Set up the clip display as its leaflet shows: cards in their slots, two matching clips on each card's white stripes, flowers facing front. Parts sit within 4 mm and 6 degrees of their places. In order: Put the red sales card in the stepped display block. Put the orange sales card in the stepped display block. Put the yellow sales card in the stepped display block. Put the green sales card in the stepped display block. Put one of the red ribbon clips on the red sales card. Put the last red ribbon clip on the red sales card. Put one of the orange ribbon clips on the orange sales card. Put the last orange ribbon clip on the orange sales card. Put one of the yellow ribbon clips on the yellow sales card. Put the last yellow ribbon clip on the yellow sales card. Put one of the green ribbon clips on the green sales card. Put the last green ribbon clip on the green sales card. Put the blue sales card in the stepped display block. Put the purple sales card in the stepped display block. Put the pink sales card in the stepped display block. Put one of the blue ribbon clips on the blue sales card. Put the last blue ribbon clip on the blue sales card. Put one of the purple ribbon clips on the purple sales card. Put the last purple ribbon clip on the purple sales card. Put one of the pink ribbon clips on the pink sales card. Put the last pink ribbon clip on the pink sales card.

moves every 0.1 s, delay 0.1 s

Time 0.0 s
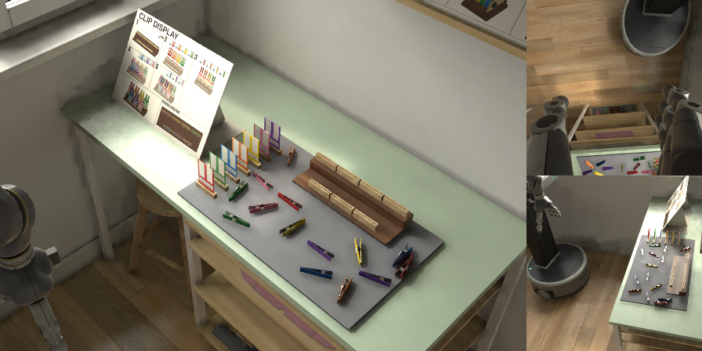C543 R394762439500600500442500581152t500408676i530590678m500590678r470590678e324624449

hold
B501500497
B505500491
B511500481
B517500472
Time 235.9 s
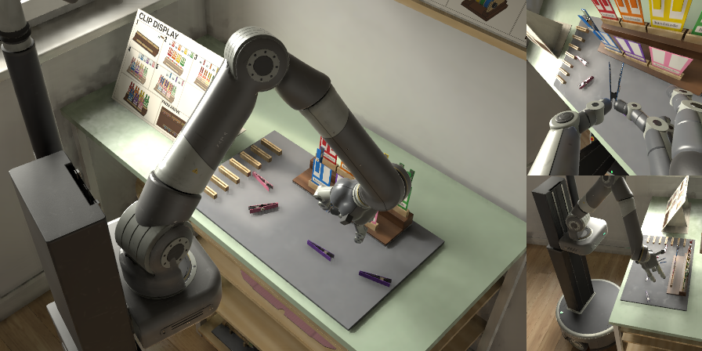C543 R540798543470578555580552471002t500484675i530595676m500510676r470595676e495672514

R502488518499525524500
R501487518500525525500
R501487518500524525500
R501488517499522526500
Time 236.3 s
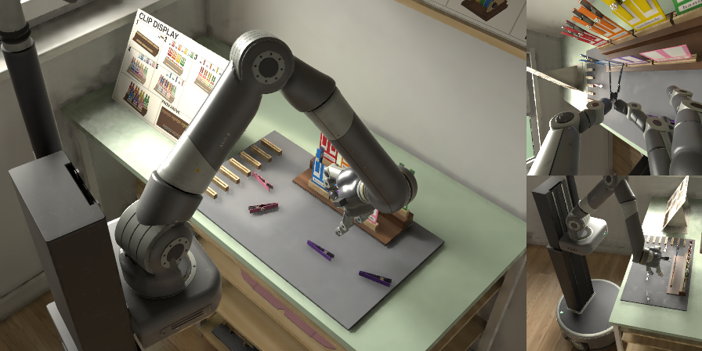C543 R541792551466566567539574446002t500484675i530595676m500510676r470595676e497674516

R501488518499521528500e506510509
R501488518499520528500
R502488518498519529500
R501487517498518530500
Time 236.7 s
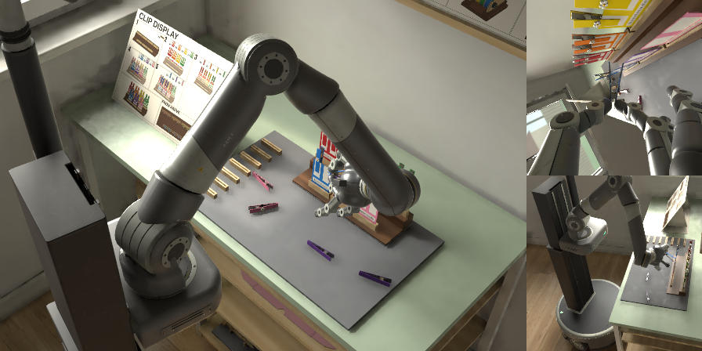C543 R541787560464553576487578439002t500484675i530595676m500510676r470595676e499678520

R501487518498516530500
R501488518498515531500
R501488518498514532500
R502488518498513532500
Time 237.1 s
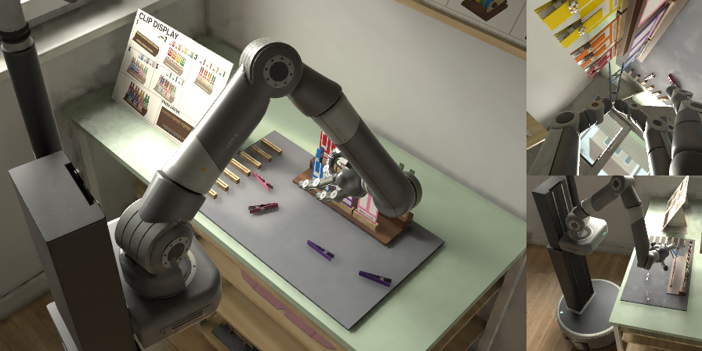C543 R542781568461538584439557446002t500484675i530595676m500510676r470595676e501682523

R501488518498512532500
R501488518498511532500e502512511
R501492517498508531500
R501498515498506527500
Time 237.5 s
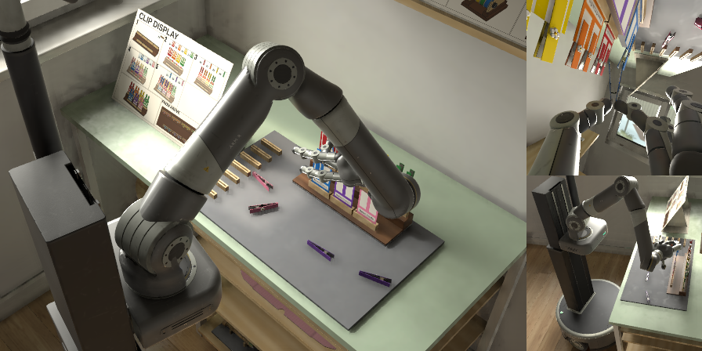C543 R542775576462523590411517458002t500484675i530595676m500510676r470595676e503687527

R501510510499504519500
R500519505500503511500
R500519502
R500513500t500513495i500499501m500479490r500499500
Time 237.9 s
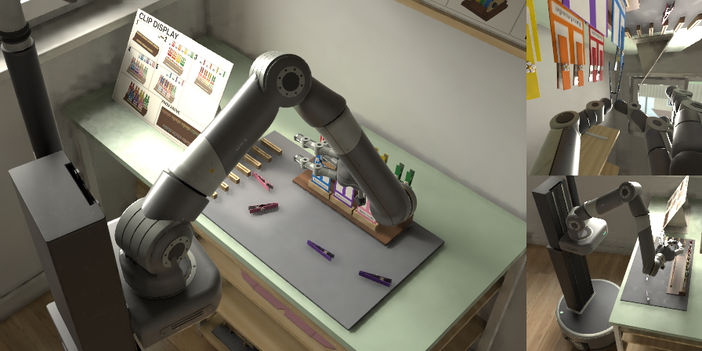C543 R543780580462514591408493462002t500484675i530595676m500510676r470595676e506694530

R500507500t500507498i500498501m500487495r500497501
Rm500488495r500499500
Ri500499500
Ri500501500
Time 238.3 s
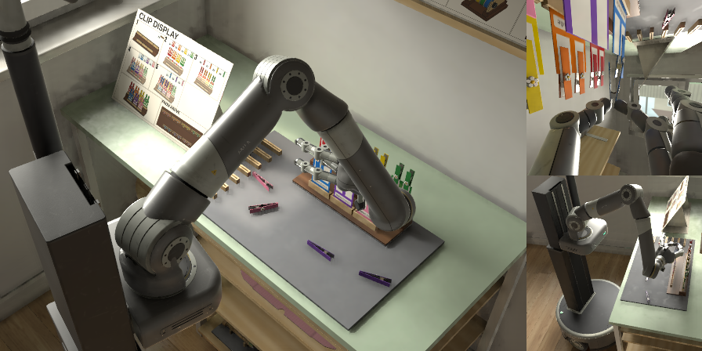C543 R543783580462514591407494463004t500483676i530593677m500510677r470593677e508697531

hold
hold
R499505500
R499511500
R500517500
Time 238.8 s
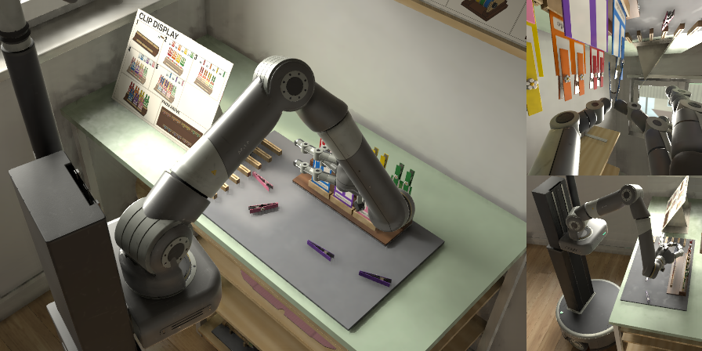C543 R543784580462514591407494463004t500483676i530594677m500510677r470593676e508697531

R500521499499500501500
R500521499
R500518500
R500512500
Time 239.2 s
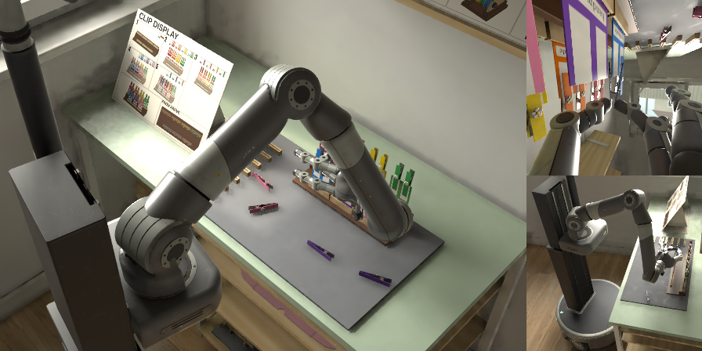C543 R543793580462514591408493462004t500483676i530594677m500510677r470593676e511703532

R500508499
hold
R500501500
hold
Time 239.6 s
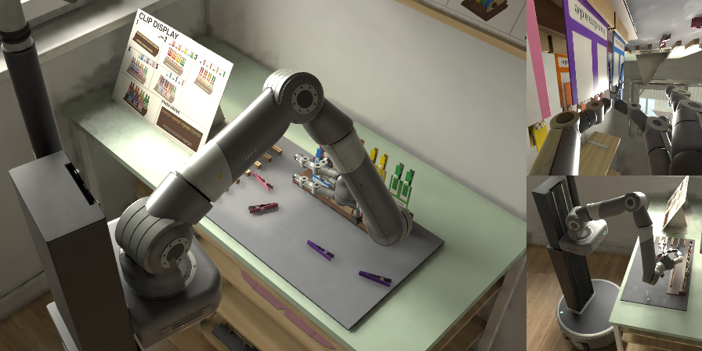C543 R543796580462514591408493463004t500483676i530594677m500510677r470593676e513706532

hold
Rt500506497m500491496r500501500
Rt500502499m500497499
Rt500499500m500501500r500499500
Rt500498500m500502500r500499500
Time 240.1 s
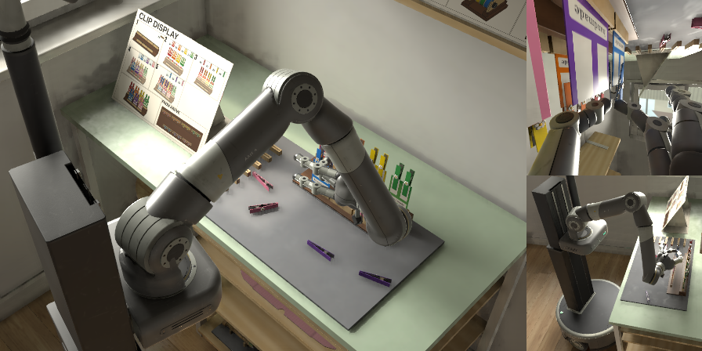C543 R543796580462515591408493463005t500482676i530594677m500511677r470594676e513706532

Rt500498500m500501499
Rt500497499m500502499
Rt500495500i500515492m500508500r500514493
Ri500521488m500508501r500517491
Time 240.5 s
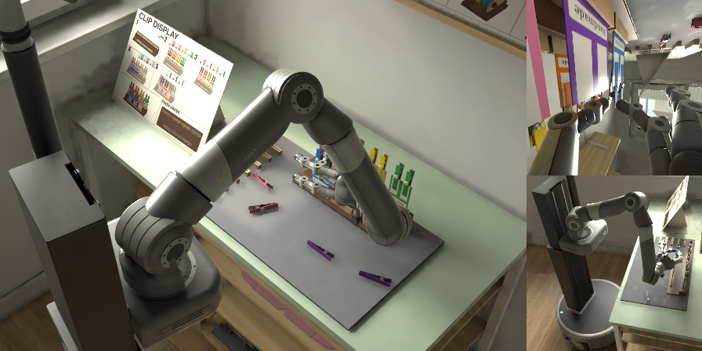C543 R543796580462515591408493463011t500480676i530594677m500513677r470593676e512706532

R501498498i500521486m500507501r500521488
R501495496i500514490r500515490
R502489494500500498500i500511491r500512491
R503485492501499495500r500509493
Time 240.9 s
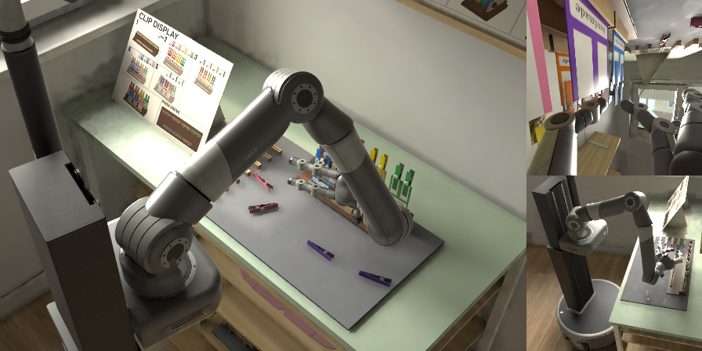C543 R543795579462515591408493463023t500476676i530617663m500522678r470615665e513705532

R502486490501497488500i500504496
R501489489501496481500i500502498r500503497
R499495488501494474500r500501499
R498500486502492469500e490483497
